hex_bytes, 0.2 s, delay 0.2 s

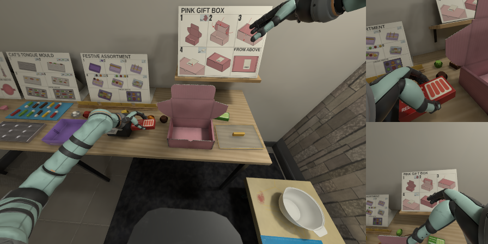R 187 93 387, -72 65 25, 32 0 95, 81, tips 13 -10 103, 18 89 104, 3 90 105. L -197 472 393, 57 82 3, 6 0 -100, 46, tips 13 -11 105, 18 -69 105, 3 -69 105. Base. Head 4 42. Camera 558, -1 76 65, 100 1 0

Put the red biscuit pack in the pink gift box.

8038018048008008000008008008008008008008008008009E88BB81180B82181D9E2800800800800800800800800800800800800800800
